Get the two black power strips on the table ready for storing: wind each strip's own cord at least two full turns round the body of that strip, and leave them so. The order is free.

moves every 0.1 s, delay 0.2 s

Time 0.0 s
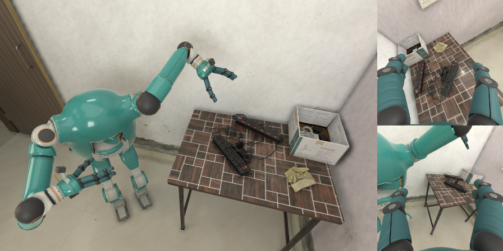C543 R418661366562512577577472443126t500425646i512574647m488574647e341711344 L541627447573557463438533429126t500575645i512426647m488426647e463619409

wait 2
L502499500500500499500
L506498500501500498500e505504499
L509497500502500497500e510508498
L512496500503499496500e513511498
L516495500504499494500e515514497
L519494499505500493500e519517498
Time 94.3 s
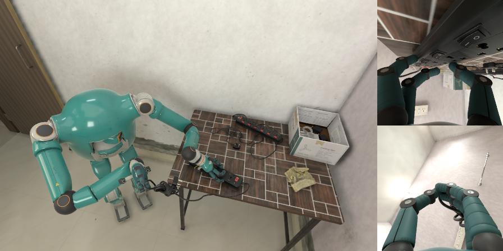C543 R461660348534441427528581448000t500495642i512499639m488507641e380699350 L546734409576565501499500600037t500526644i512450645m488493640e505721479

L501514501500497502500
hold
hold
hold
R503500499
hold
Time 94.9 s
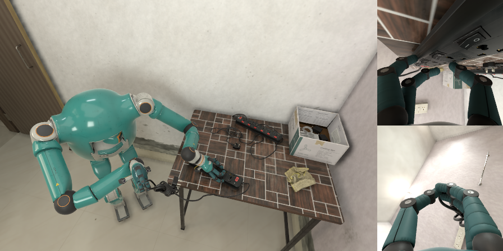C543 R462660348534441427528581448000t500495642i512499639m488507641e380699350 L546734409577564501498500600037t500526644i512450645m488493640e505721479

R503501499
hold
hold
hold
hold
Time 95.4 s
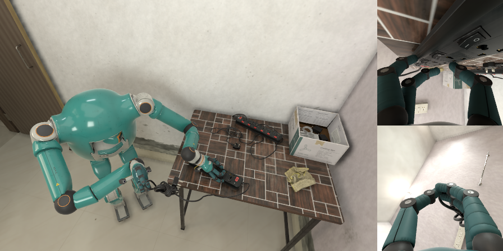C543 R462660348534441427528581448000t500495642i512499639m488507641e380699350 L546734409577564501498500600038t500526644i512450645m488493640e505721479

hold
L501504502500499503500t500480493i500529498
L502495502500502504500t500492498i500512501
L501486502500503504500t500501500i500499500m500499500
L498479501500505504500t500502500i500498500m500498500
L493485503501509505500t500504500i500496500m500496501
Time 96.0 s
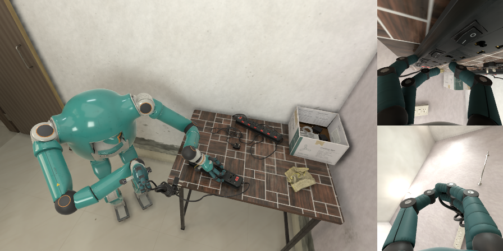C543 R463661348534441427528581448000t500495642i512499639m488507641e380699350 L546733410575567500501499600037t500526644i512450646m488493640e506721479

L489495505502512506500t500512501i500492500m500483503
L487500506502514507500t500521501i500485500m500468506
L486500506502515508500t500523501i500485500m500464505e501495520
L486501506502515508500i500491500m500470503e503489522
L487501506502515508500t500509500i500499500m500482500e504485524
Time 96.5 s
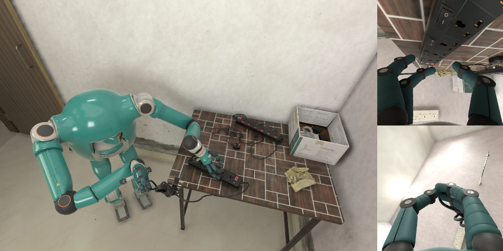C543 R462661348534441427528581448000t500495642i512499639m488507641e380699350 L542727411566574488520498598060t500537645i512442646m488479644e507718484

L486501506502515508500i500504500m500491500e505482524
L487502506502514508500i500506500e504482522
L492501504501509505500i500507500m500498500e502489514
L497500501i500507500
Li500507500
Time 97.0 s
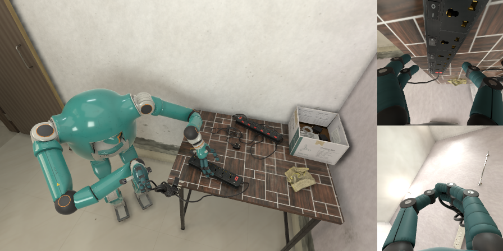C543 R462661348534441427528581448000t500495642i512499639m488507641e380699350 L534728415549583475546499589094t500553645i512437646m488448647e510710497

Li500506500
hold
hold
L509509497500501500500t500497500i500506500m500505500
L517517494500502500500
